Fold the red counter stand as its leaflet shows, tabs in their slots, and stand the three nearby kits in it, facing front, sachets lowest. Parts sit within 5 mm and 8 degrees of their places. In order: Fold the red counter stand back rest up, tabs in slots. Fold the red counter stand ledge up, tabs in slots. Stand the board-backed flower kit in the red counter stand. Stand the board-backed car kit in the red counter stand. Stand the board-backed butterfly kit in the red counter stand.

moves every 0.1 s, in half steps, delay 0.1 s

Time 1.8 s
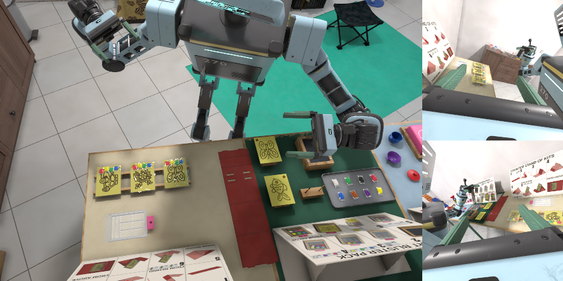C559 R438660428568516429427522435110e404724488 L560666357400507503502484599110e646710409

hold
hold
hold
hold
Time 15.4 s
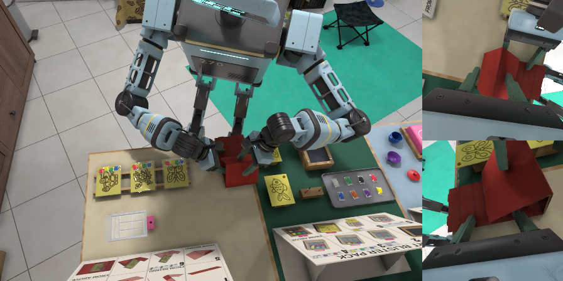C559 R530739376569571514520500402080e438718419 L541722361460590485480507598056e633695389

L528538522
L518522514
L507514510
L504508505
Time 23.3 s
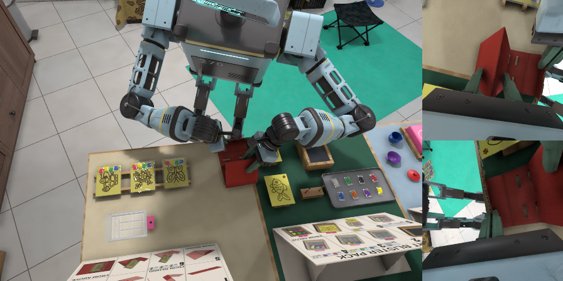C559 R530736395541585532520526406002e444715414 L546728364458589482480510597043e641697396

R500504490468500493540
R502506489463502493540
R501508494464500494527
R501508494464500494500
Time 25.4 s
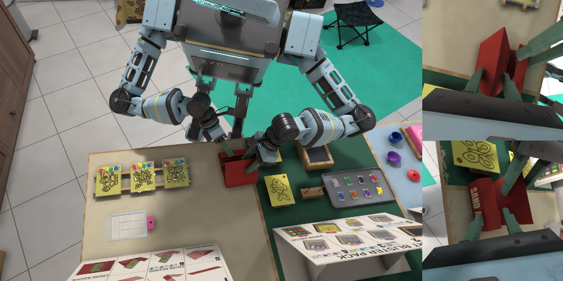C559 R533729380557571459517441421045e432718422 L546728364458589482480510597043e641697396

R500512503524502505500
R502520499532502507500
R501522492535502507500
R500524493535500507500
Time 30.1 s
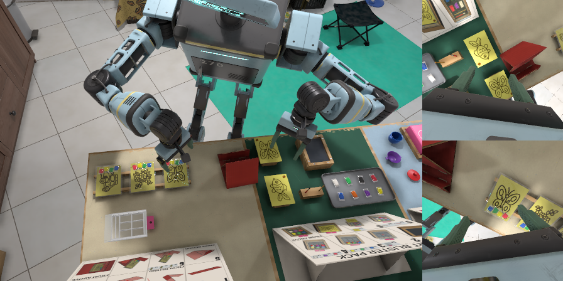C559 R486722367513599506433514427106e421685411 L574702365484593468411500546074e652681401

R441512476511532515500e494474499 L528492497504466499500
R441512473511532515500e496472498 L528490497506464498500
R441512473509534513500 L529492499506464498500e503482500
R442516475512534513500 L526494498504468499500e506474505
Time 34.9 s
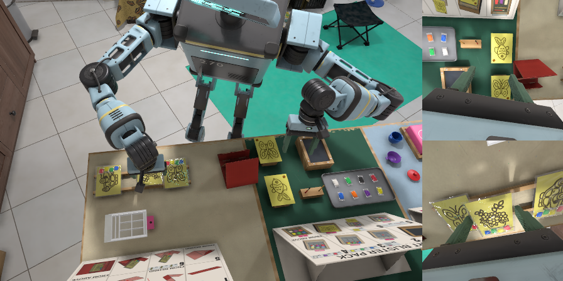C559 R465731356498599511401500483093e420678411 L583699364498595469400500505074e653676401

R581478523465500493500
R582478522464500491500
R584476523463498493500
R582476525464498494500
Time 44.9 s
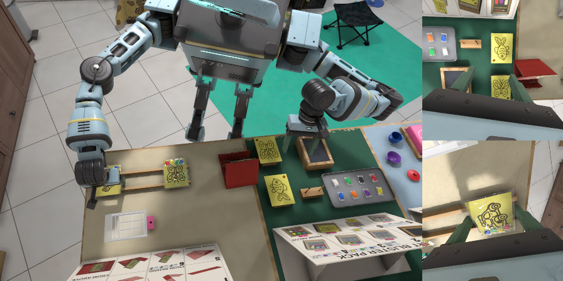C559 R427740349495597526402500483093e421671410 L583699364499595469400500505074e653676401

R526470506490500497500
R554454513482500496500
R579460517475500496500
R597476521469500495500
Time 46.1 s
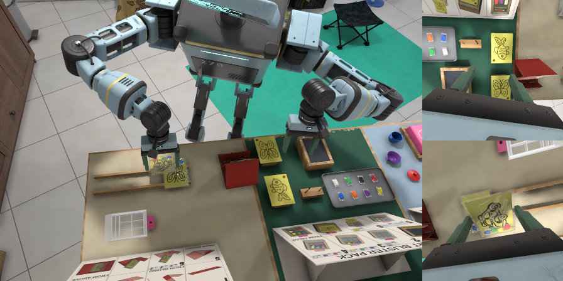C559 R477725361506595469402500482093e409660419 L583699364499595469400500505074e653676401

R605480523466498495500e547494463 Le499506498
R604480524466498495500e560502457
R606480524465500493500e569506452
R606482524465500493500e582508450
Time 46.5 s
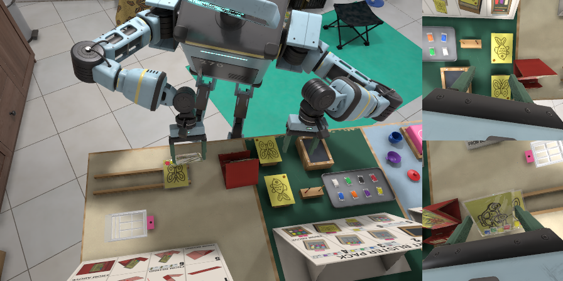C559 R499720366510583446402500481093e419659411 L583699364499595469400500505074e653677401

R604484524466498495500e594518452
R604486521466498495500e602520456
R601490520466498495500e609522463
R598490520466500495500e612520471
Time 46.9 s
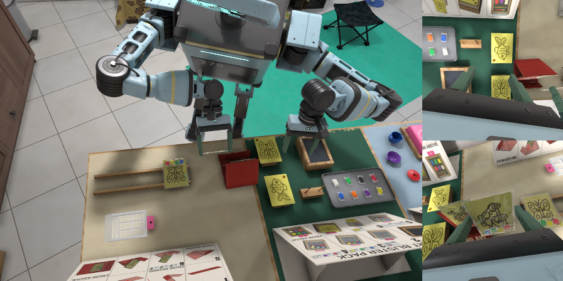C559 R522717372515566427402500481093e439662401 L583699364499595469400500505074e653677401

R579492517474500494500e596512482
R561492513480498497500e575494490
R532496507489498498500e542490497
hold
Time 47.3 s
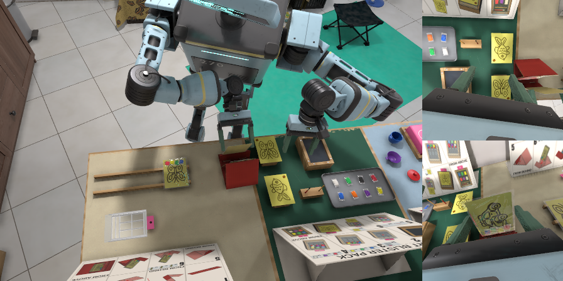C559 R540715376517550415402500480093e460664397 L583699364499595469400500505074e653677401

hold
hold
hold
hold
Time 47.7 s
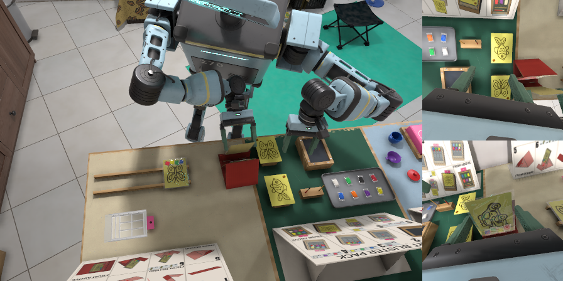C559 R541715376518548414402500480093e462663397 L583699364499595469400500505074e653677401

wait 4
R499502498
hold
hold
hold
R502516489
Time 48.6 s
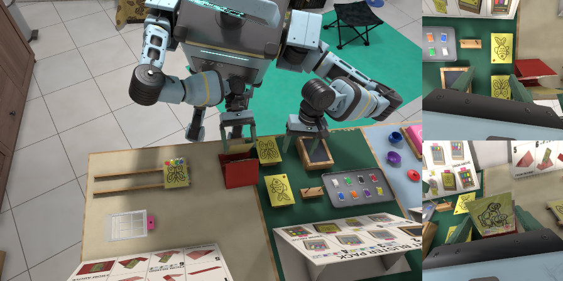C559 R541715376518548414402500480093e462664397 L583699364499595469400500505074e653677401

R503532480
R502538479
R503536483
R502526486
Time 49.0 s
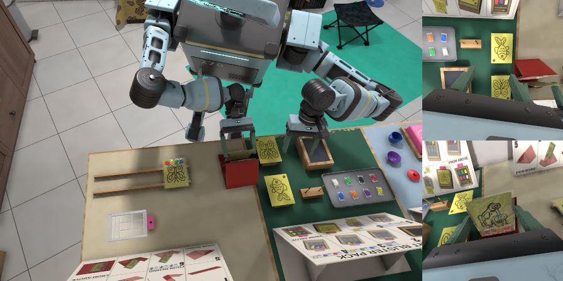C559 R541722371517548414402500480093e462668397 L583699364499595469400500505074e653677401

R503518490
R501514494
R500512497e504498499
Re504494499
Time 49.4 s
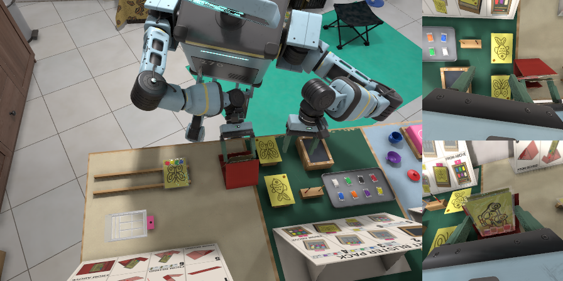C559 R542725370518548414402501480093e462670397 L583699364499595469400500505074e653677401

hold
hold
R502500499500500500500
hold
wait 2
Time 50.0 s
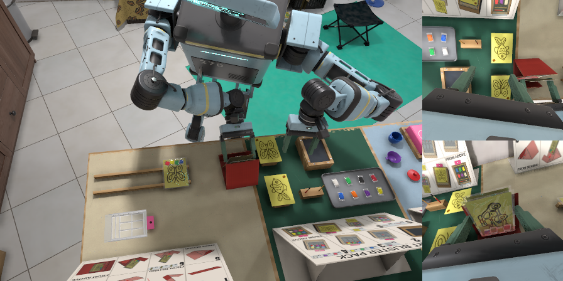C559 R542725370518548414402501480093e463669397 L583699364499595469400500505074e653677401

hold
R500500500500500500513
hold
hold
hold
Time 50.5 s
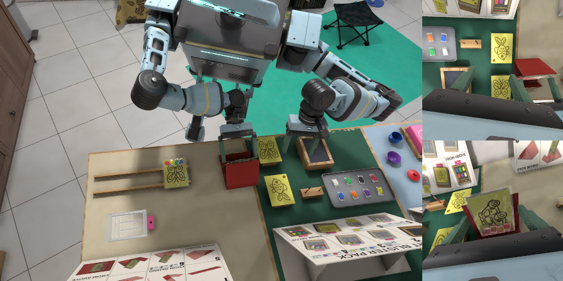C559 R542725370518548414402501480106e463669397 L583699364499595469400500505074e653677401

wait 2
R496494518510500503500
R490486534519500506500
R478484538526500506500
R465488530534502505500
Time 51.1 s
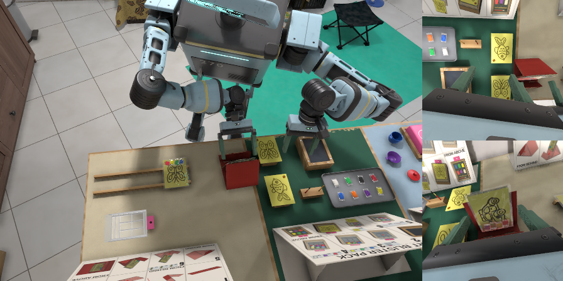C559 R540723375517556419402500480106e460667397 L583699364498595469400500505074e653677401

R447496512539502506500
R435502495539502506500e422476515
R429506490536502506500e420478519
R429504490536502506500
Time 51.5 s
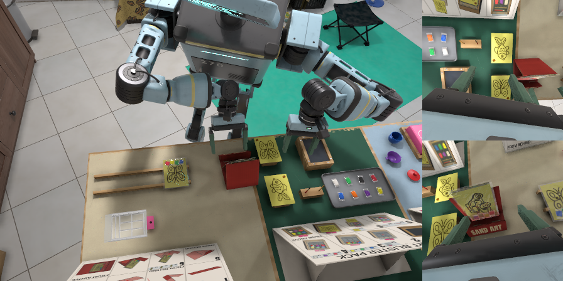C559 R530722377513575435402500481106e448663399 L583699364498595469400500505074e653676401

R433506489539502506500
R434504484538502505500
R433508482536502506500
R434510481537500507500
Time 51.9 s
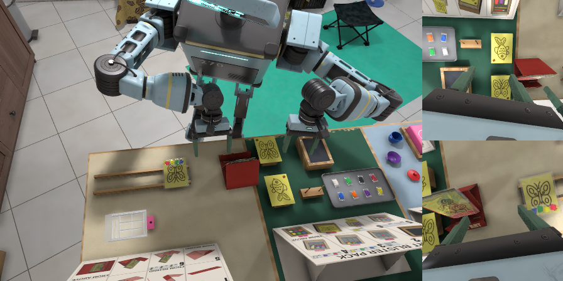C559 R515723374509590458402501482106e434661403 L583699364498595469400500505074e653677401

R439510477537500507500
R441510473536502506500
R443512469536502506500
R442514468537502507500
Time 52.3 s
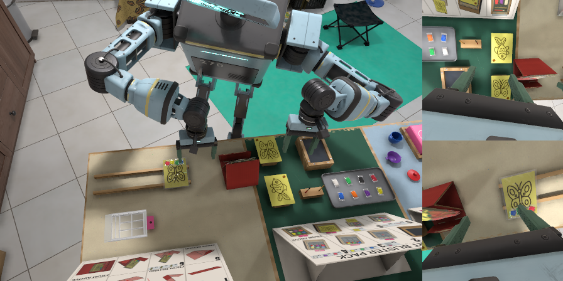C559 R502725369504599484402501482106e428662406 L583699364499595469400500505074e653677401

R443514465537502507500
R447514464535502507500
R451512466532502507500
R458508473528500504500
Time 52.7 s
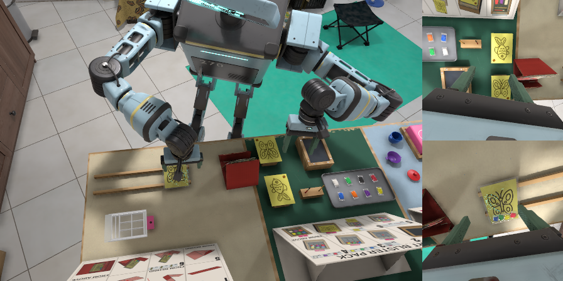C559 R490729361499599513401501484106e431666404 L583699364499595469400500505074e653677401

R475504486517500503500
hold
R500500500
hold
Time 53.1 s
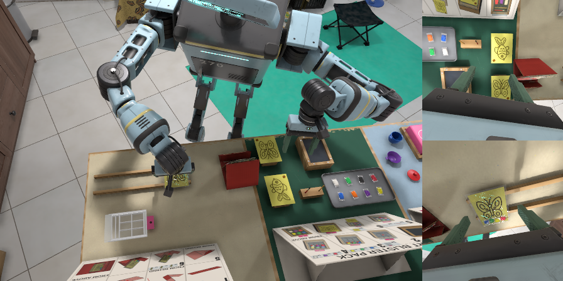C559 R484730357497596526401501484106e436668402 L583699364499595469400500505074e653677401

hold
hold
hold
R504526502
R507550503500498500500
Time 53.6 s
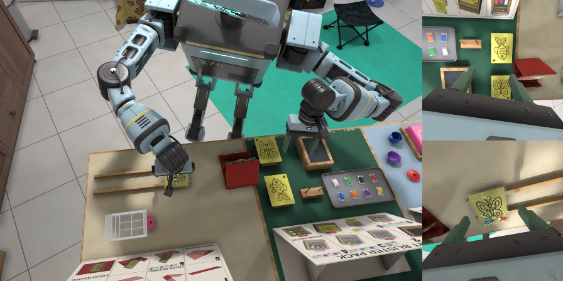C559 R484730357496597525401501484106e436668402 L583699364499595469400500505074e653677401

R505552504
R502536503
R501520502
hold
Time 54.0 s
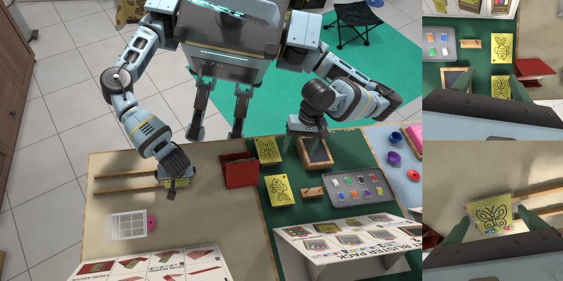C559 R485740358496597526401501483106e437673402 L583699364499595469400500505074e653677401

R500500500
hold
R500500500498500501474
hold
hold
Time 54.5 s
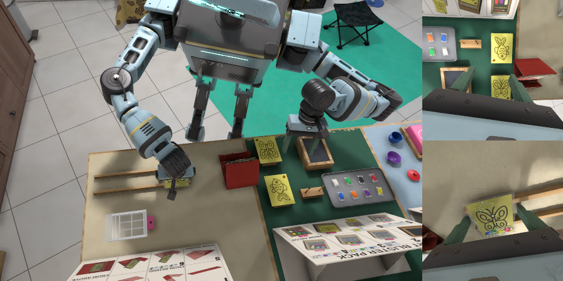C559 R485740358496597525401500483095e437673402 L583699364499595469400500505074e653677401

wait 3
R500498500
R500496500
R501488502
R512466506492500499500e486472505
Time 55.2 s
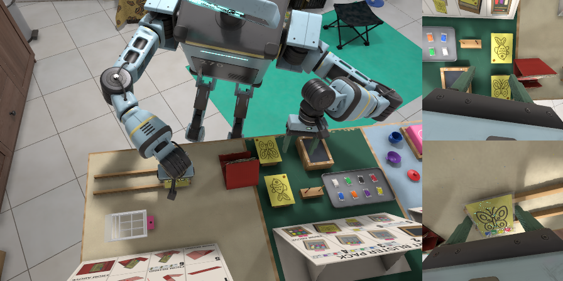C559 R485740358496597525401500483093e437672402 L583699364499595469400500505074e653677401

R528448512480500497500e475456510
R540452518471500494500e468462513
R545466522467498492500
R547474520465498493500
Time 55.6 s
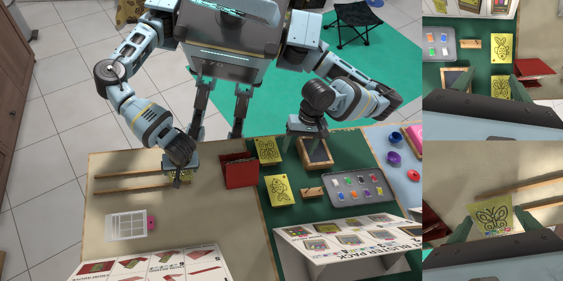C559 R491731360498599512401500483093e433666403 L583699364498595469400500505074e653677401

R548470519464500494500
R550474521465500493500
R551474520465498493500
R550476518464498494500
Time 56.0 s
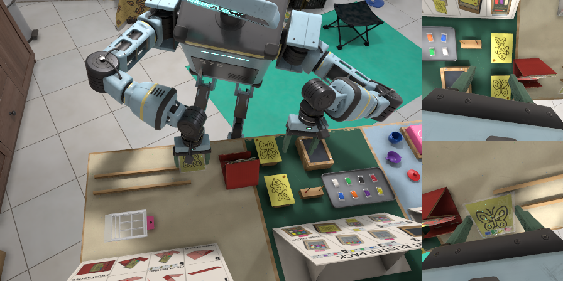C559 R502724366504598482402501482093e429660406 L583699364498595469400500505074e653677401

R552478517464498494500
R555480517464498494500
R555480515464500494500
R557484513464500494500
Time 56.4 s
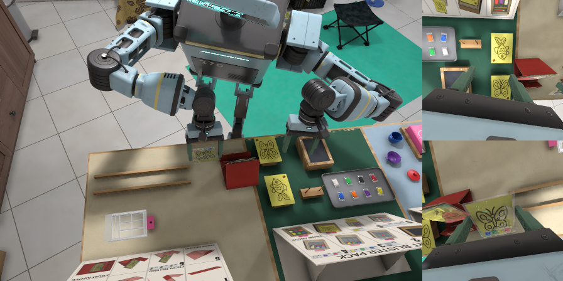C559 R512720369508591459402500481093e432658405 L583699364499595469400500505074e653677401

R558486512464498494500e547496483 Le500502500
R559488509464498494500e556500482
R560490508463498493500e563508481
R560492508464498494500e566516482
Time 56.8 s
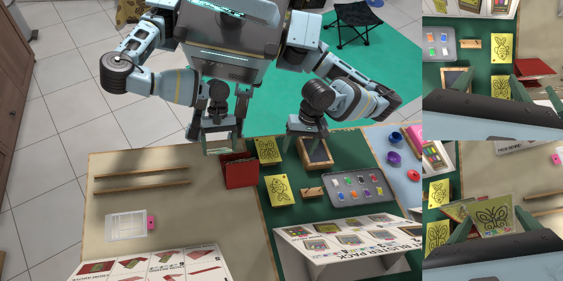C559 R524717372513576436402500481093e442657401 L583699364499595469400500505074e652677401

R560490508464498494500e573512484
R557492508466500495500e575512488
R550494508469500495500e565514490
R531494505e542508497
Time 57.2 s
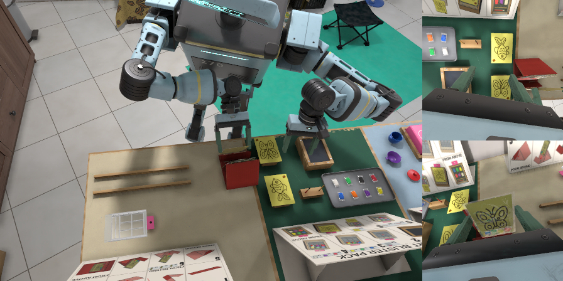C559 R539715374517553417402500481093e461661397 L583699364499595469400500505074e652677401

R510496503494500499500
hold
hold
hold
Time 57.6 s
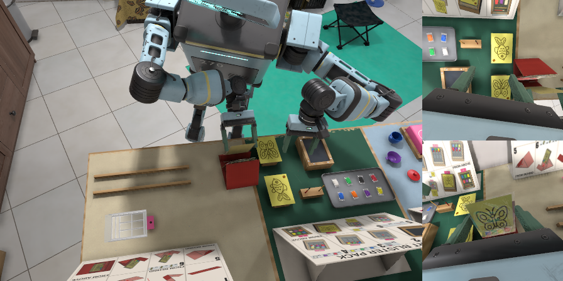C559 R541714375517549414402500480093e463661397 L583699364499595469400500505074e652677401

hold
hold
R501518492
R503536483
R503538483497498500500
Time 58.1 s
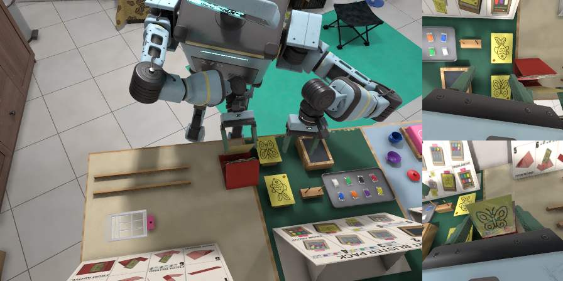C559 R541715374517549414402500481093e463662397 L583699364499595469400500505074e652677401

R503532488
R503526490500500500500
R501520492
R501512494
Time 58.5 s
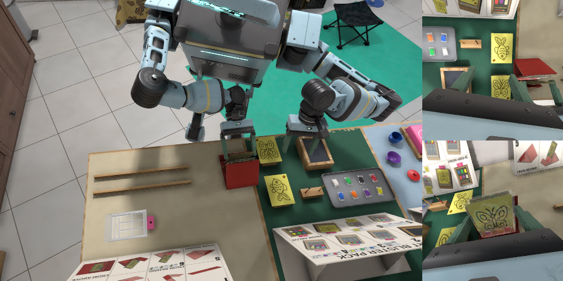C559 R542723371517548414402500480093e463667397 L583699364499595469400500505074e652677401

R500510497e503502500
Re506500501
hold
hold
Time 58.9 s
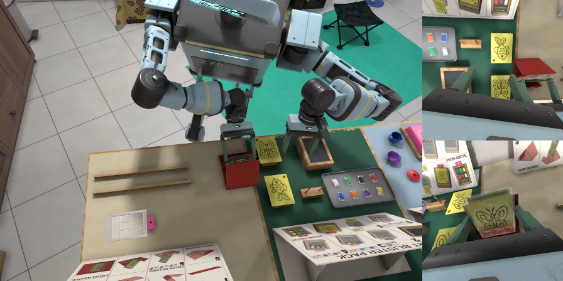C559 R542724370518548414402501480093e464667397 L583699364499595469400500505074e653677401

hold
R500500500500500500500
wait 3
R500500500500500500513
hold
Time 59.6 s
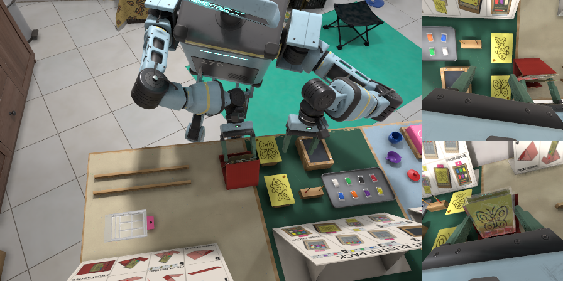C559 R542724370518548414402501480093e464667397 L583699364499595469400500505074e653677401

hold
hold
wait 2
R495476531
R490452561e506460501
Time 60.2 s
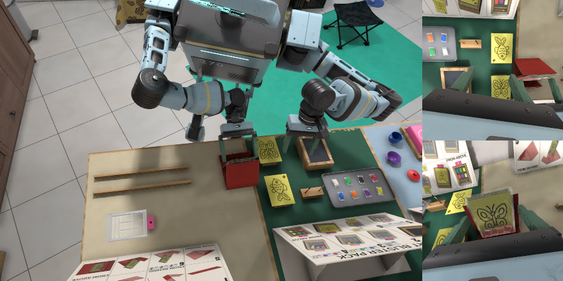C559 R542724371517548414402501481106e463667397 L583699364499595469400500505074e653677401

R490448564e518438504
R492460547e522440506
R496478525e516464505
hold
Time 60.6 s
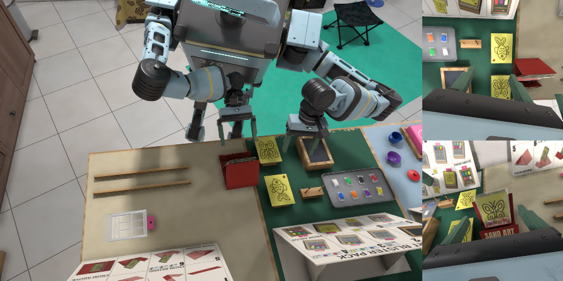C559 R540715382518548414402501480106e466657397 L583699364498595469400500505074e653677401

hold
hold
hold
hold
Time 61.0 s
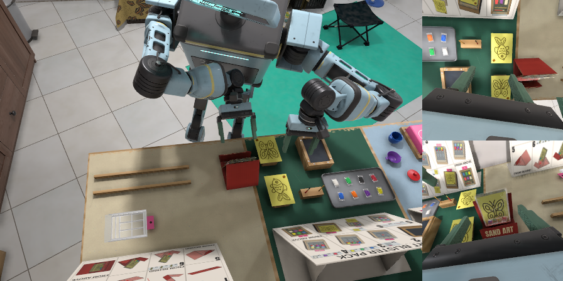C559 R539714383517548414402500480106e467656398 L583699364499595469400500505074e653677401

hold
hold
hold
hold
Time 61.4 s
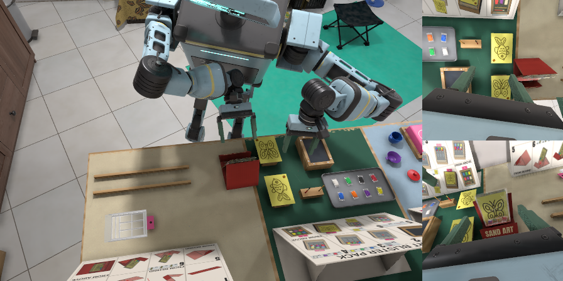C559 R540714383517548414402500480106e467656398 L583699364499595469400500505074e653677401

hold
hold
hold
hold
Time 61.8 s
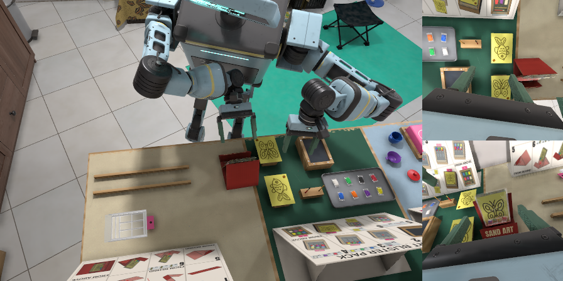C559 R540714383517548414402500480106e467656398 L583699364499595469400500505074e653677401

done
